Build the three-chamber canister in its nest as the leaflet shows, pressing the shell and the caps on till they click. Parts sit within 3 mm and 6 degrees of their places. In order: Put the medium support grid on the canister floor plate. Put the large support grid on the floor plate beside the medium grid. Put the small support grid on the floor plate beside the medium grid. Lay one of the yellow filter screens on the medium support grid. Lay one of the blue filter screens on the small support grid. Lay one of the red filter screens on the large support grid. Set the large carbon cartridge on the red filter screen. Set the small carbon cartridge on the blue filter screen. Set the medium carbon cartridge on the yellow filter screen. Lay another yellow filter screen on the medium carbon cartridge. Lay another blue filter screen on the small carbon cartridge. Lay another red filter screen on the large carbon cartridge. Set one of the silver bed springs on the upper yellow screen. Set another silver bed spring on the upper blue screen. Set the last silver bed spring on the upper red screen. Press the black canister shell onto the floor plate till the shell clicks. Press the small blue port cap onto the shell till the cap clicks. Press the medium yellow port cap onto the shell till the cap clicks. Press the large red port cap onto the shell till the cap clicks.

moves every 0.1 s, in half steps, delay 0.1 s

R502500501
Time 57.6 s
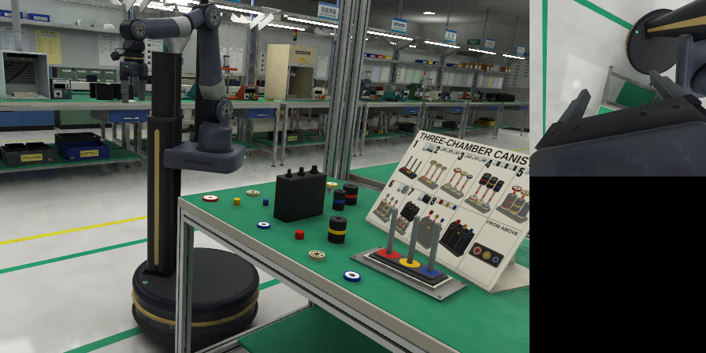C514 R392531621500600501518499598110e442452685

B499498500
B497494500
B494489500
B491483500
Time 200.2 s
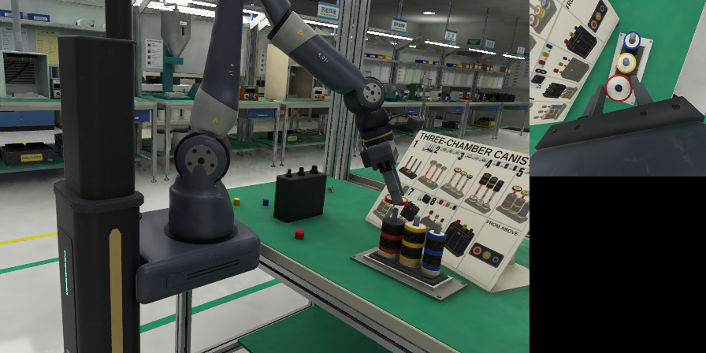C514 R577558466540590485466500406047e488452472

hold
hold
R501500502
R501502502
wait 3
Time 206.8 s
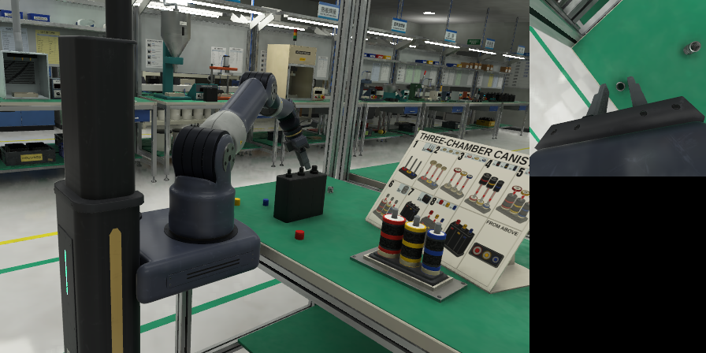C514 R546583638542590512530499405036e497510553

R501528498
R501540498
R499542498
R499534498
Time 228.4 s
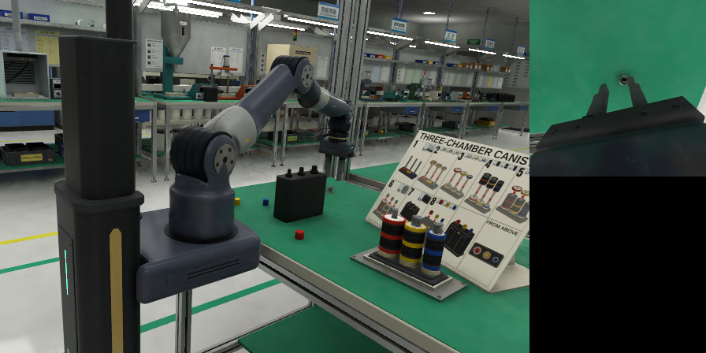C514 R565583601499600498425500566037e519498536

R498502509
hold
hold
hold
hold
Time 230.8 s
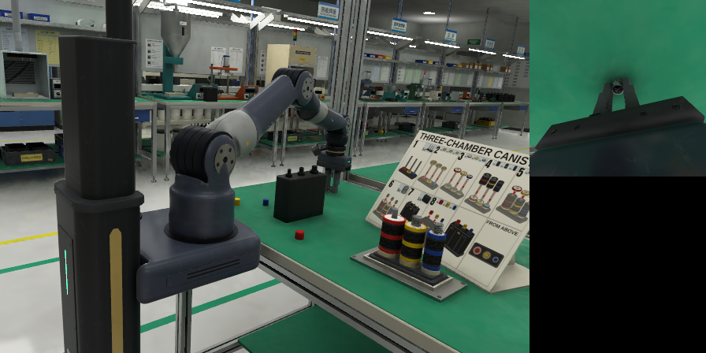C514 R565595603500600499426501568020e520505539

hold
R499490498500500500495
R499478498
R500460485
R502446464
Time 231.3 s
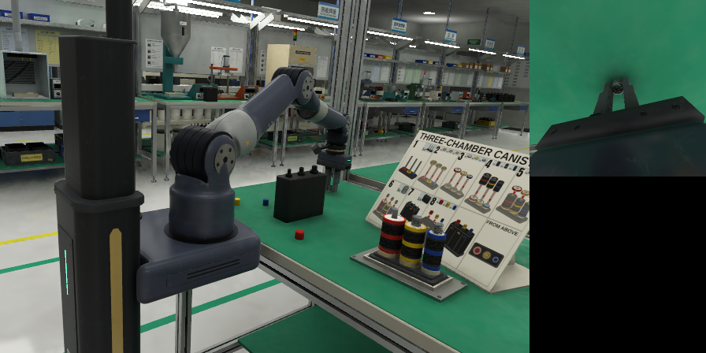C514 R565593604500600499426501568020e520505539

R506444438
R507456412
R507466393
R507470387
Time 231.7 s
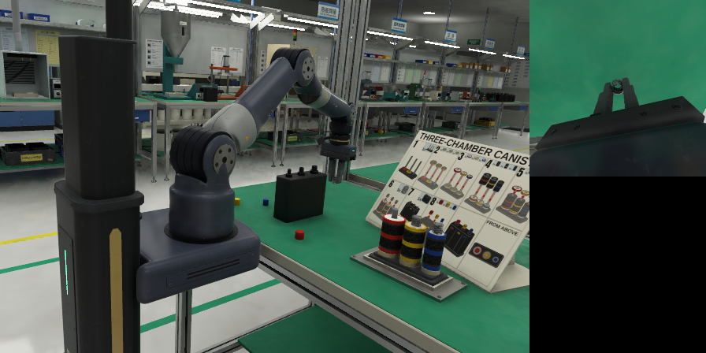C514 R566583591500600499426500568020e519491530

R506472389
R506472389
R506472388
R508474387
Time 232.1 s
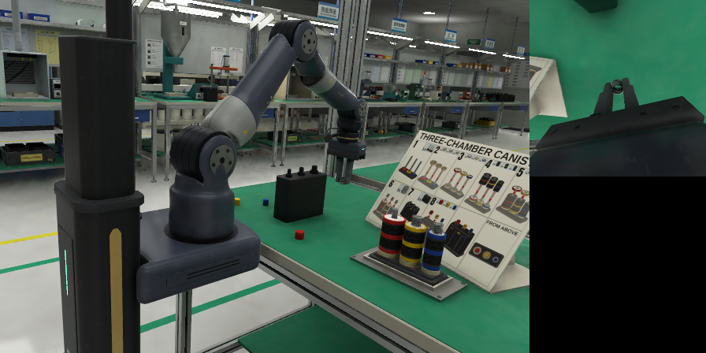C514 R568577568500600500426500567020e517476516

R508476389
R508476389
R507478391
R508478389
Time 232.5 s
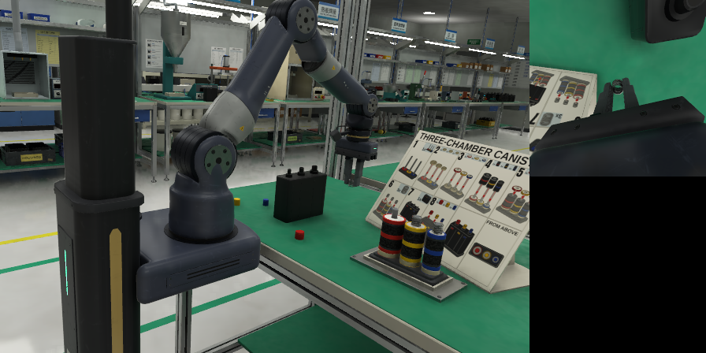C514 R569572544500600500426500567020e514466502

R509478386
R508478389
R509478391
R509478391
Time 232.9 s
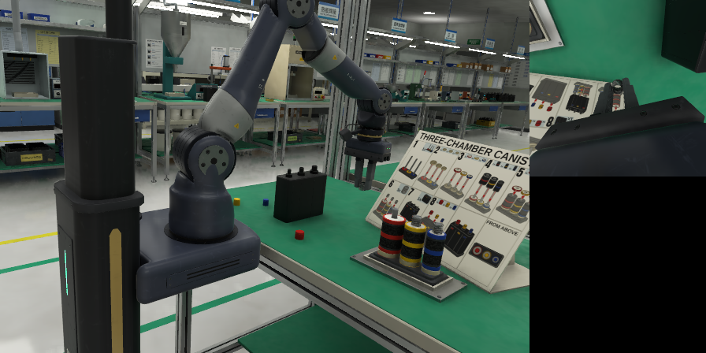C514 R571567520500600500426500567020e510460489

R510480388
R510480388
R509480391
R508478389
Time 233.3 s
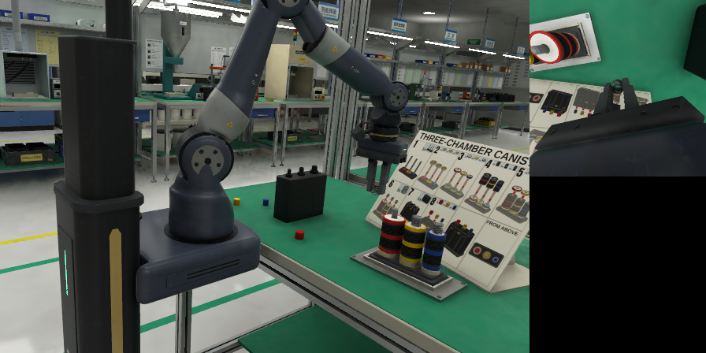C514 R574563496500600500426500567020e506457479

R508482395
R507484406
R506488425
R505492448
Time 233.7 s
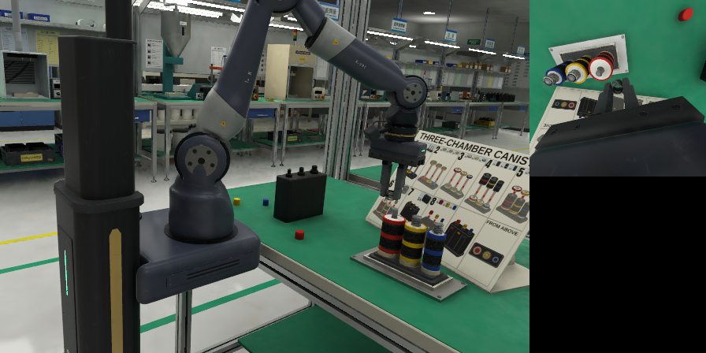C514 R575559474499600500426500567020e504456472

R501496470
hold
R499500498
R500500500
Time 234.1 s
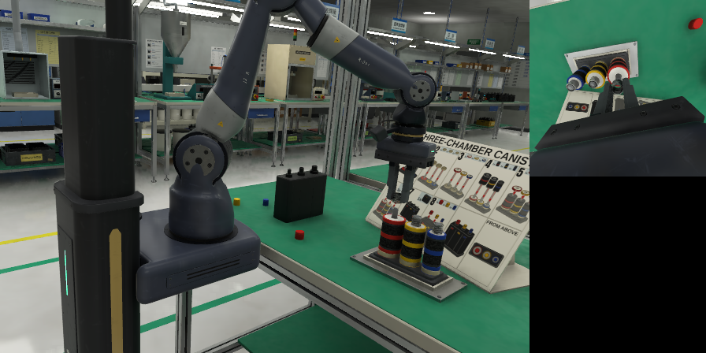C514 R576558467499600499426500568020e504456469

hold
hold
hold
R499500502
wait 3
R500508500
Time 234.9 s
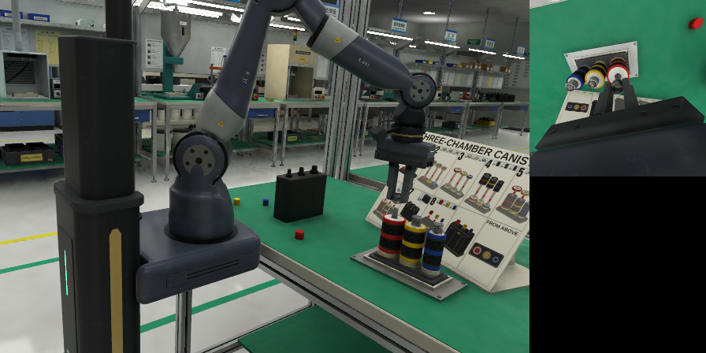C514 R576558467499600499426500568020e504456470

R501516502
R501520502
R498520501
R498524501
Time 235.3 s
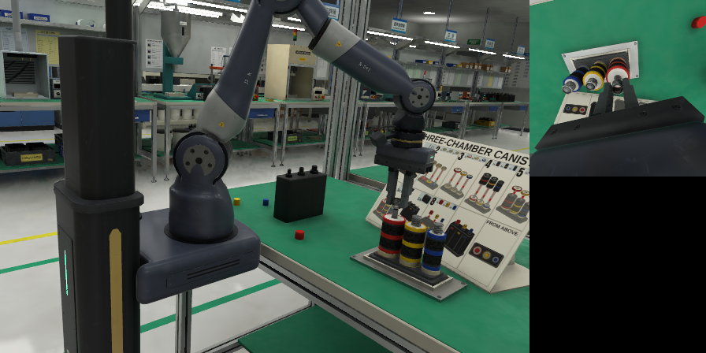C514 R576562467499600499426500568020e506457470

R500526500
R500522500
R500514500
R498506501
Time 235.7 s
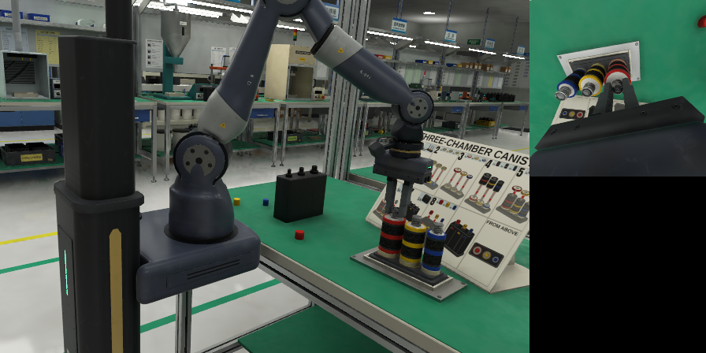C514 R576567467499600500426500567020e509458469

hold
hold
R499502498500500500513
hold
hold
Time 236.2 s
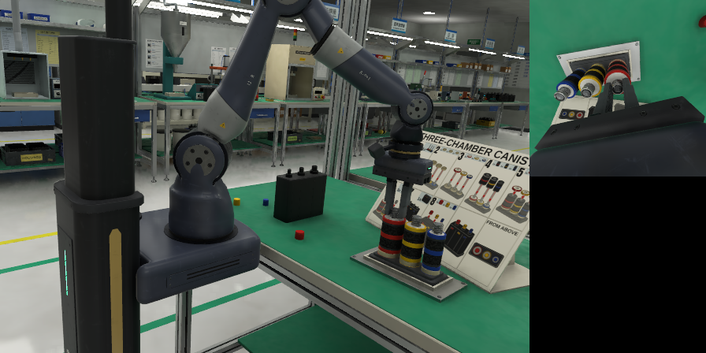C514 R576567467500600499426500567024e509458469

R498500501
R498492501
R500478500
R497460505
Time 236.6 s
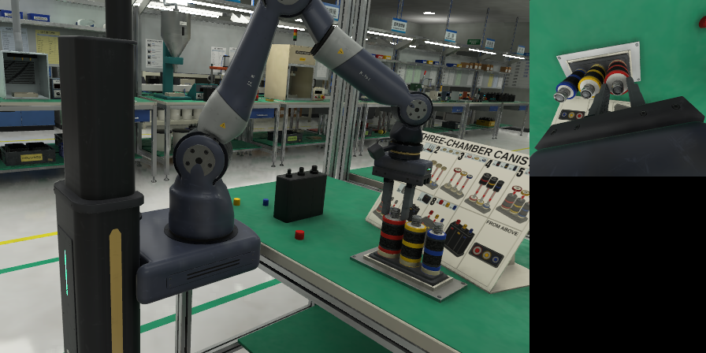C514 R576567467499600499426500568033e509458469

R490442514
R475444535500502500500
R459464565500504500500
R446484583501504502540
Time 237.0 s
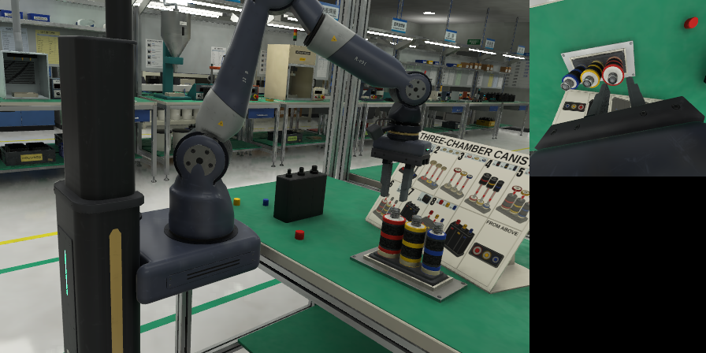C514 R572556473500600499427500568033e499454472

R441490589501504502540
R441492589502504499540
R441494589502504499538
R439496589501506502500
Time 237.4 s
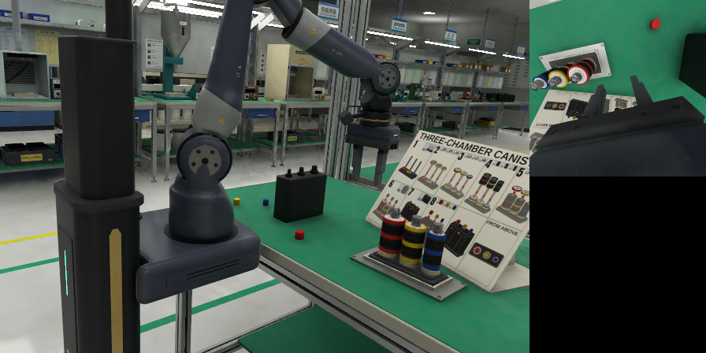C514 R562554489500600499429500570051e491452475

R440496591501506502500
R442496591502504499500
R441496589502504499500
R443498588502504501500
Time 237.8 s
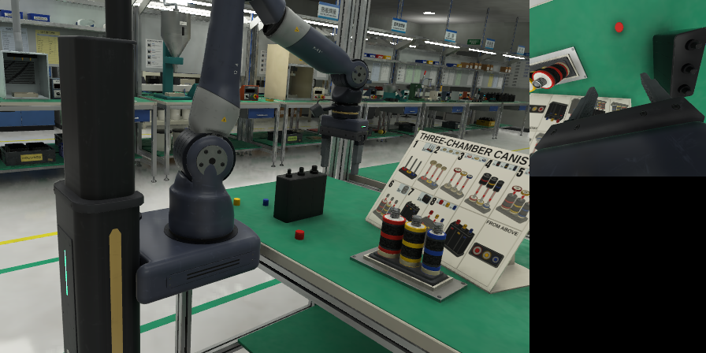C514 R549553508500600499431501573080e484451477

R443504588501504502500
R446510583501504502500
R450516576502504501500
R462516560
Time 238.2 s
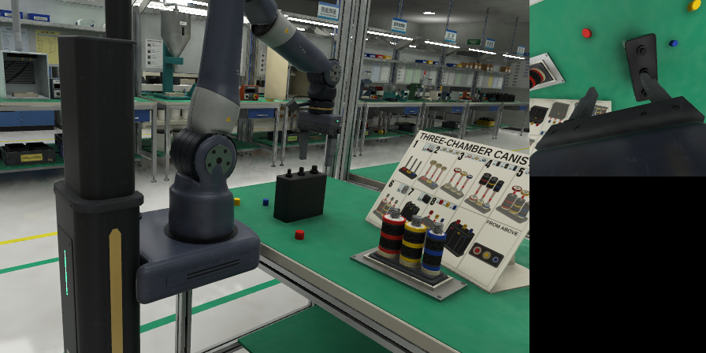C514 R535554529500600499434501575080e483451482

R475512541500502500500
R486506523500502500500
R495502510
hold
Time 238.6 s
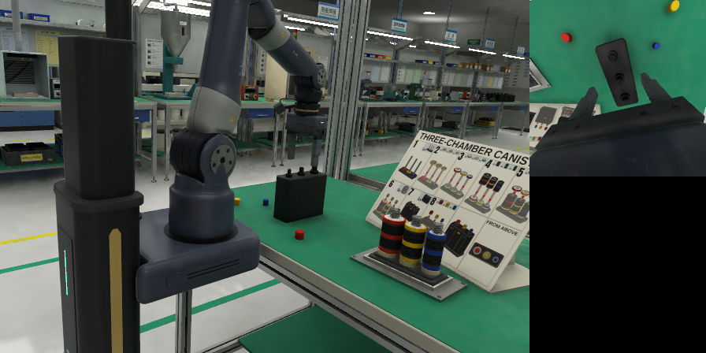C514 R530556537500600499435501576080e484452484

hold
R499500498
R499508498
R502524499
R502544501500502500500
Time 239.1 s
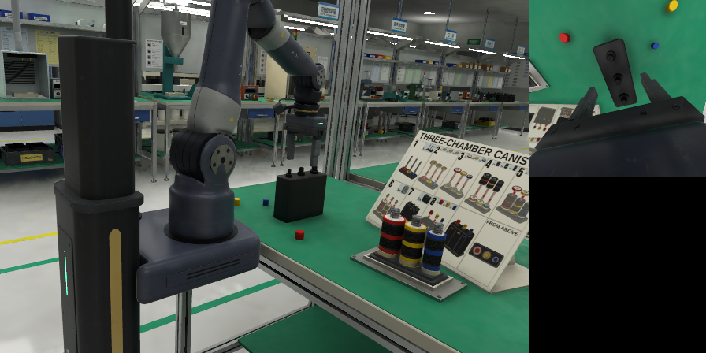C514 R530557537500600499435501576080e484452485

R502562499
R500572500
R500572500
R499560498
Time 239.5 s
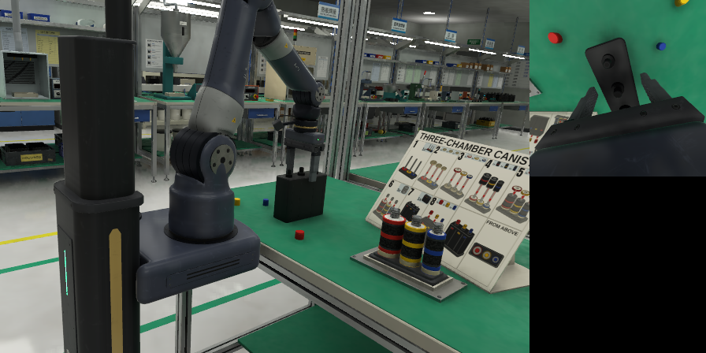C514 R530569537500600499436501577080e490454491

R499542498
R499522498
R499508498
hold
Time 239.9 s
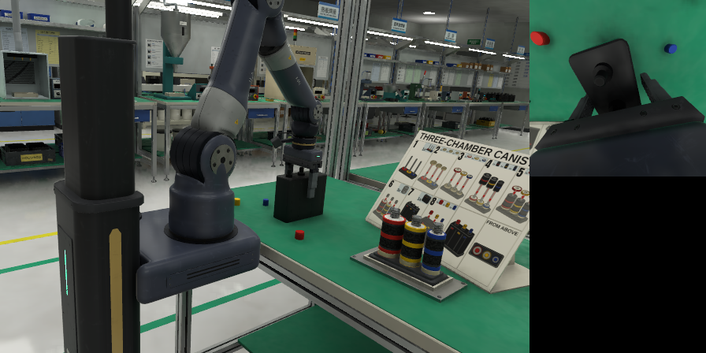C514 R530579537500600499436501577080e494457496

hold
R500498500500500500468
hold
hold
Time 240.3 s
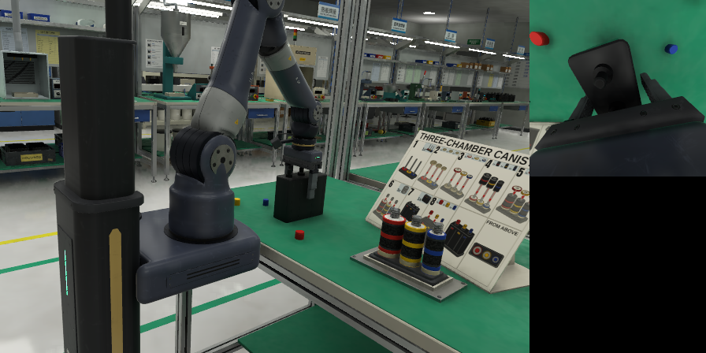C514 R530579537500600499436501577077e494457497

hold
hold
hold
R501492498
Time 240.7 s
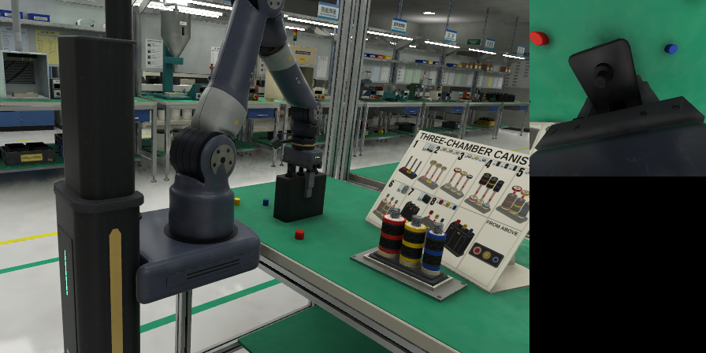C514 R530579537500600499436501577059e494457497

R501480498
R506462492502496499500
R513446479502488499500
R522442464500478500500
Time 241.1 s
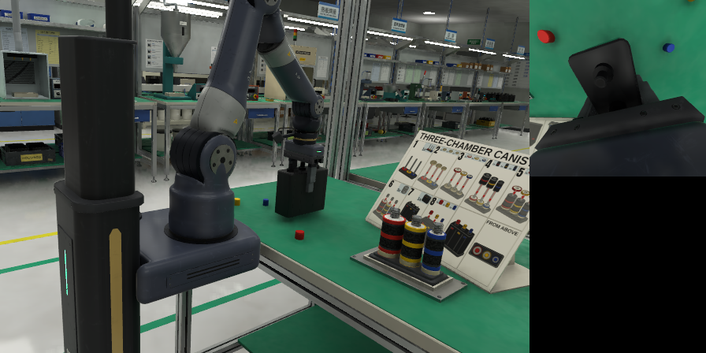C514 R532572535500600500433500574059e491455491

R532448453498470501500
R536456445498464501500
R538460445500464500500
R537460443500464500500
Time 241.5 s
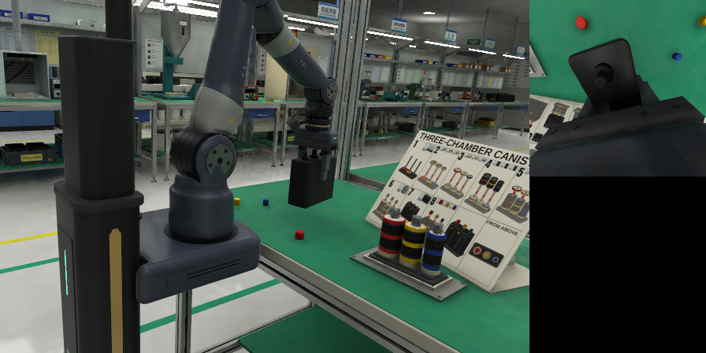C514 R538563526499600499418500558059e488453485

R537460443500464500500
R537460443498464501500
R538460445498464499500
R538462445499464498500
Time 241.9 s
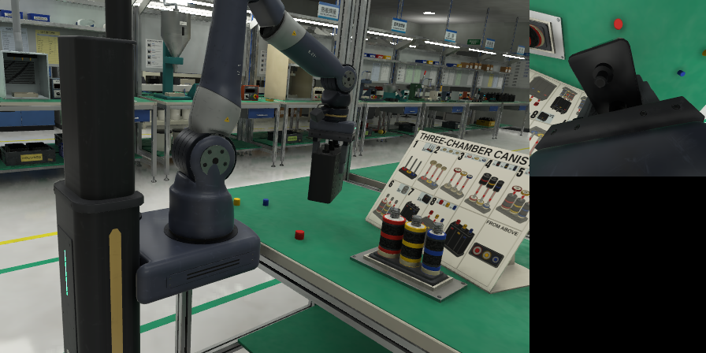C514 R546555514499600499406499534059e486451479

R538462445500464500500
R537462443500464500500
R538466445500464500500
R538468445498464499500
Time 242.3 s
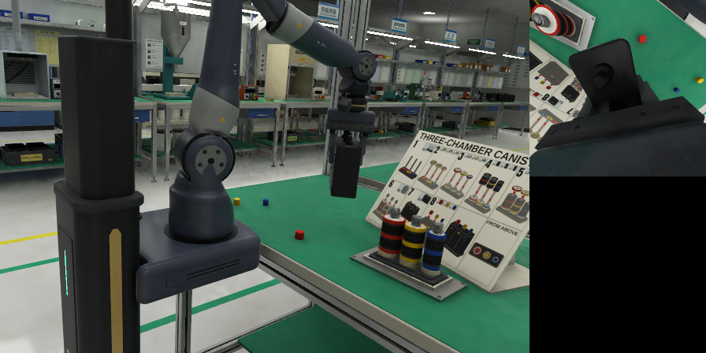C514 R554547502499600500400499508059e484451476

R539472442498464499500
R539474442500464500500
R536480441500464500500
R536484441500464500500
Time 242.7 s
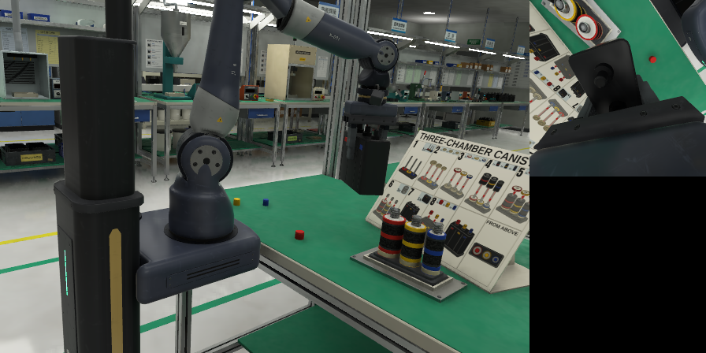C514 R563541490499600499402499481059e487451474

R536490439500464500500
R537496436500466500500
R537500435499464498500
R535504437500466500500
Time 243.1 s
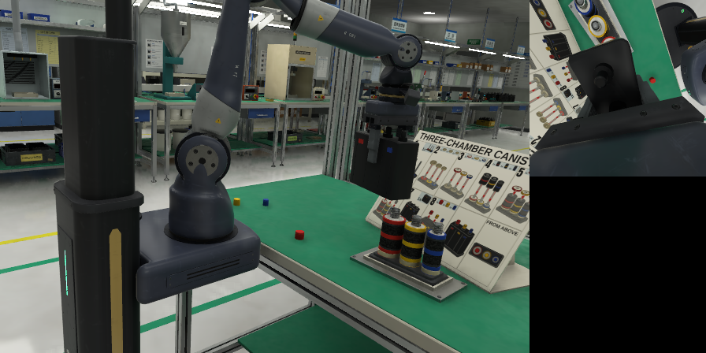C514 R571540477499600500410499456059e492452472

R529506445500470500500
R525504457500476500500
R516502470499484498500
R509500483500490500500
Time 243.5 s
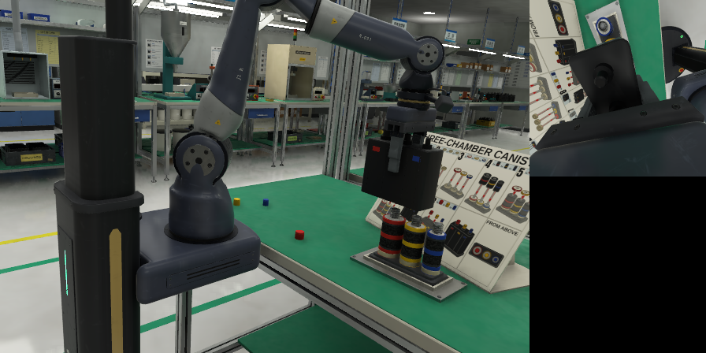C514 R577541466499600500421499438059e498454470

hold
hold
R498498501
hold
R504498493
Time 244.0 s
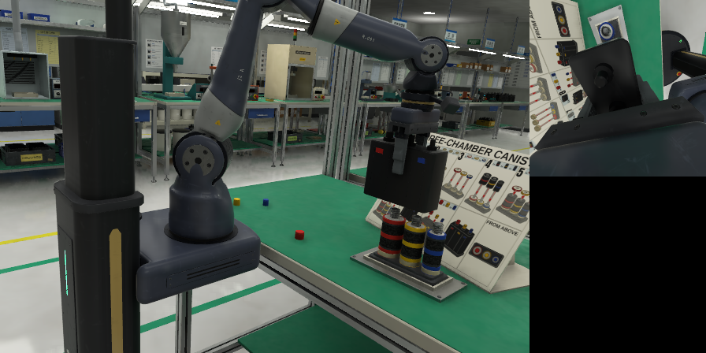C514 R578541465499600500423499436059e500454469

R514500483
R523502474
R527504467
R524506470
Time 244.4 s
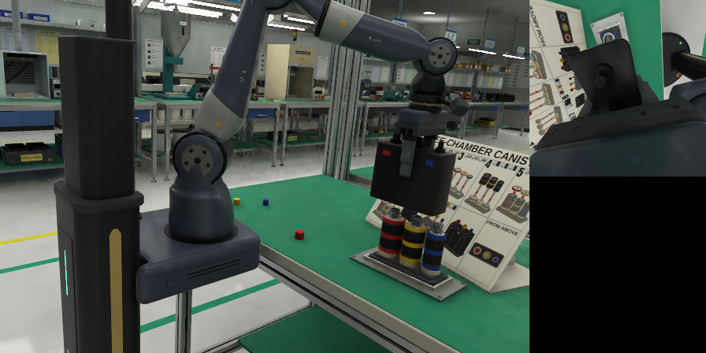C514 R582542460499600500423499436059e504456467

R515510481
R508516491
R501524498
R498528501
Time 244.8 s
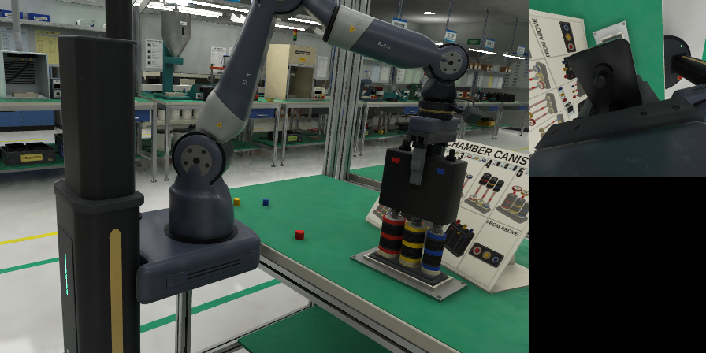C514 R585545457499600500423499436059e507457466

R498528501
R498522501
R500516500
R498510501
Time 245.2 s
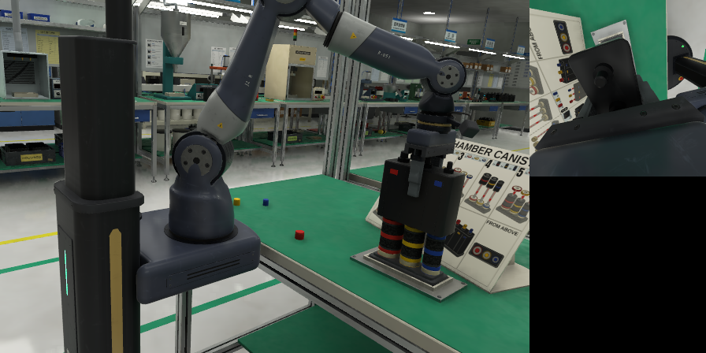C514 R585551457499600500423499436059e509458466

hold
hold
hold
R500504500
R499512498
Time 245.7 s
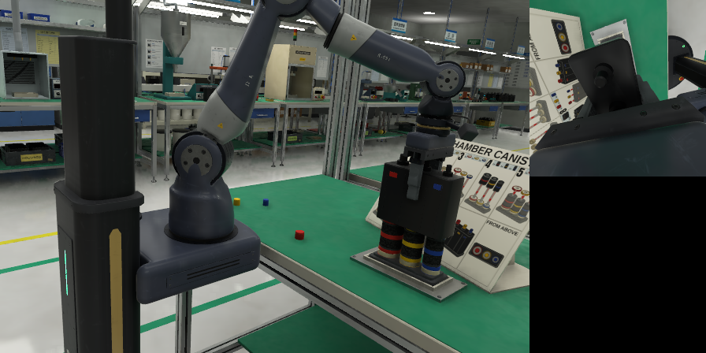C514 R585552457499600500423499436059e509458466

R499528498
R500542500
R500556500
R498562501
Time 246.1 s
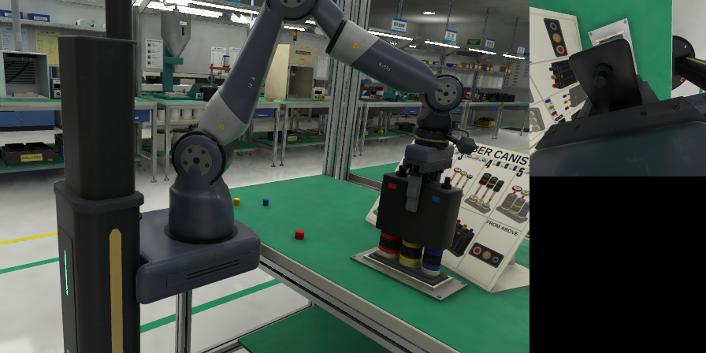C514 R585560457499600500423499436059e512460466

R498556501
R498544501
R500528500
R498516501
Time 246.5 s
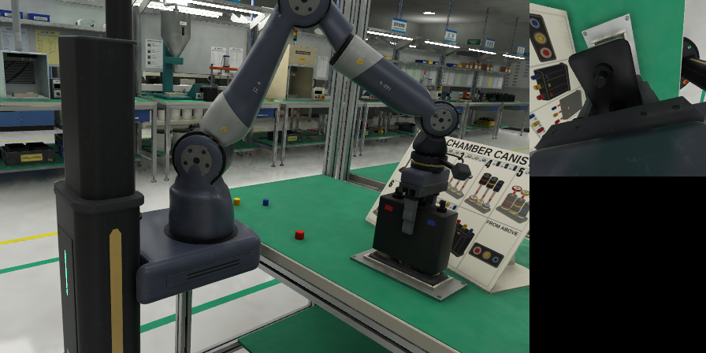C514 R585571457499600500423499436059e518463465

R498508501
R498504501
hold
hold
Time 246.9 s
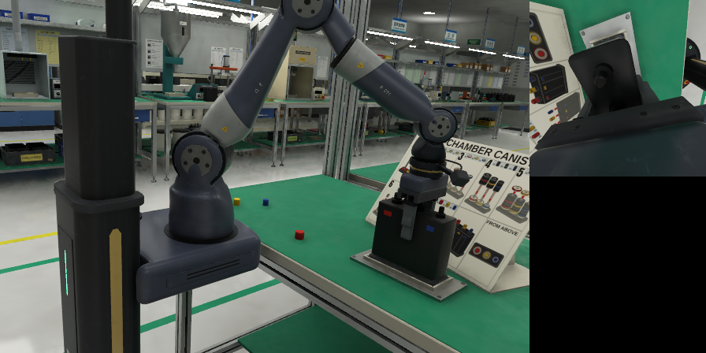C514 R585573457499600500423499436059e519464465

R500498500
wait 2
R500504500
R500510500
R500514500
R500520500
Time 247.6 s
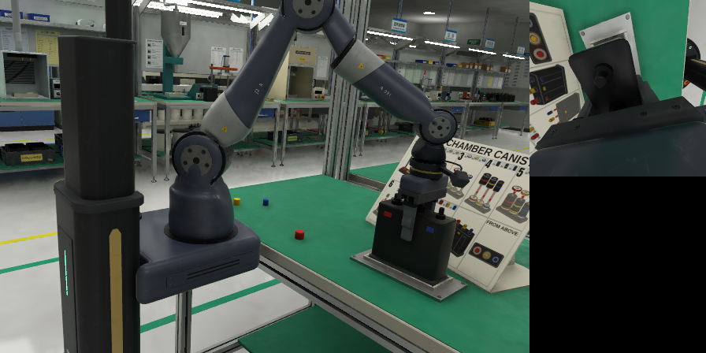C514 R585574457499600500423499436059e520464465

R500524500
R500528500
R500528500
hold
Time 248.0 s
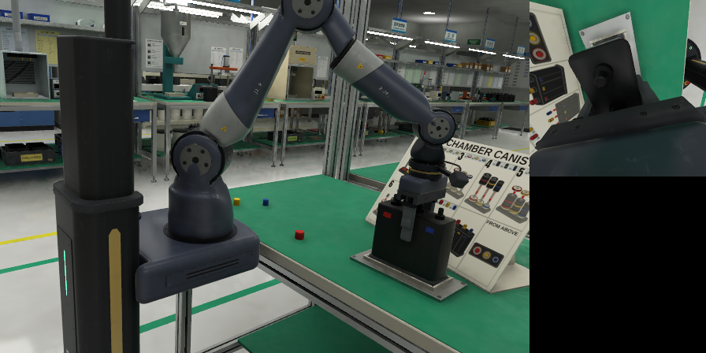C514 R585574457499600500423499436059e520464465

hold
R500514500
R500502500500500500512
R500500500
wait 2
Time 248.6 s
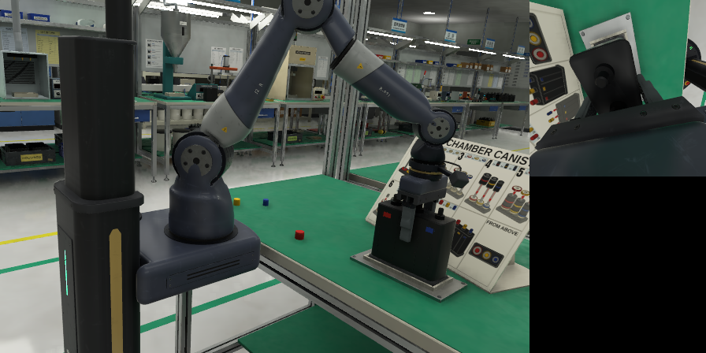C514 R585574457499600500423499436070e519464465

R498496501
R498484501
R500468500
R500446500
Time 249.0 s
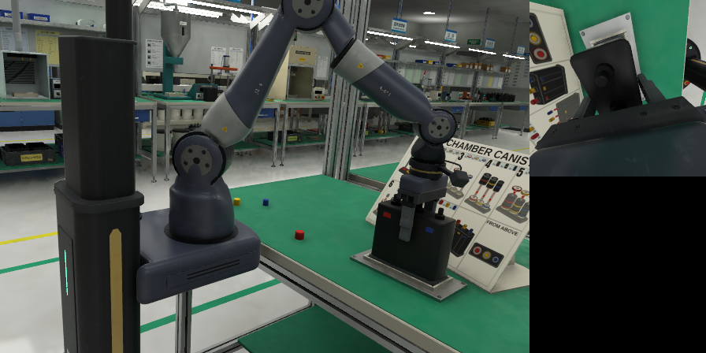C514 R585573457499600500423499436071e519464465

R498424501
R496406501
R492402509
R469428536
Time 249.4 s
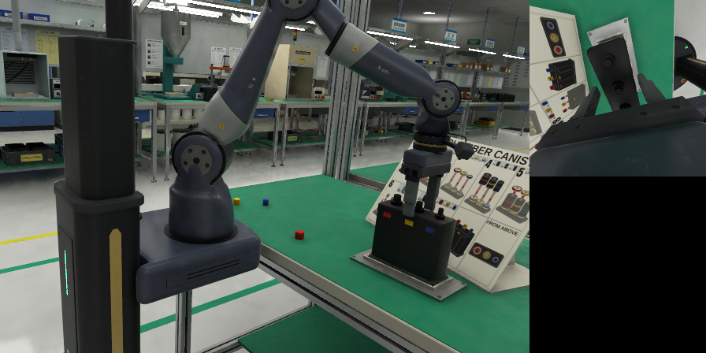C514 R585558457500600500423499436071e511459466

R447468566500500500462
R436502580
R435520582
R434528585
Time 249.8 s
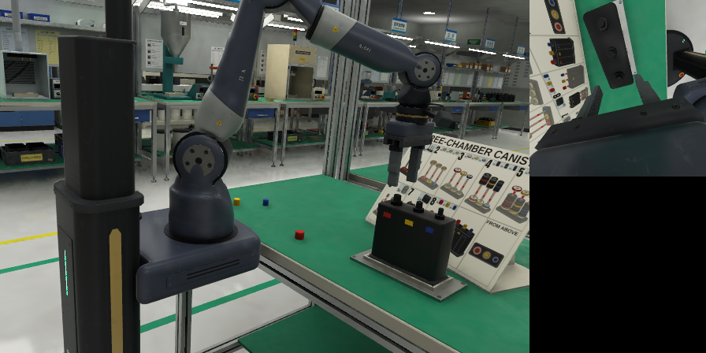C514 R575549469500600499423500436056e499454470

R434530585
R434530585
R436530584
R438530584
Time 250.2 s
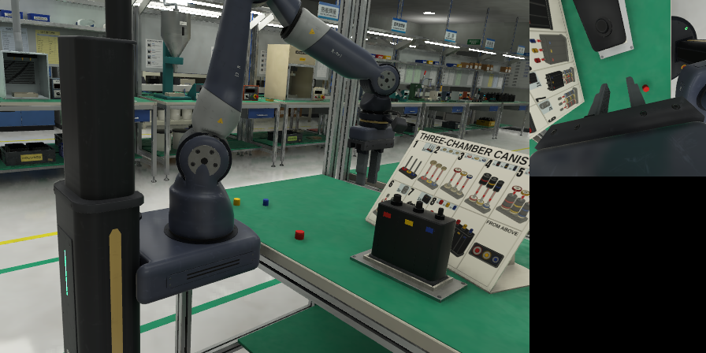C514 R561555487500600499423499436033e491452474

R436532584
R436532584
R435534582
R437534582
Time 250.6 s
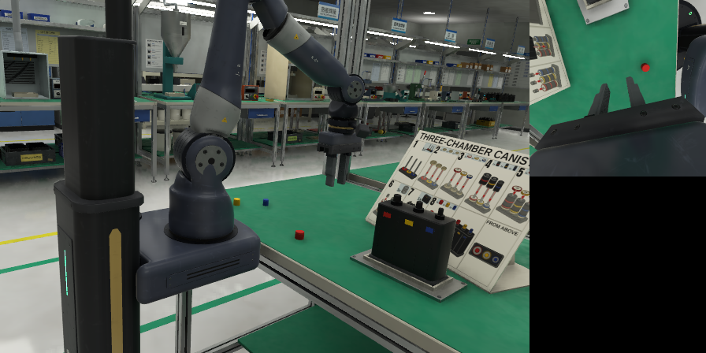C514 R547562505500600499423499436033e487452478

R438534584
R438534586
R440534583
R438534584
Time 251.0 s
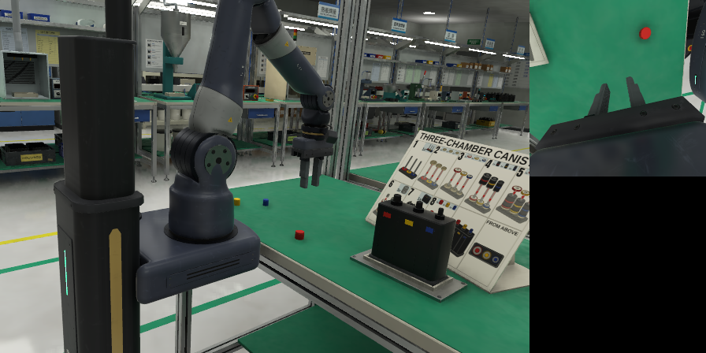C514 R533570523500600499423499436033e487452484

R438532584
R438532584
R440532583
R445530575
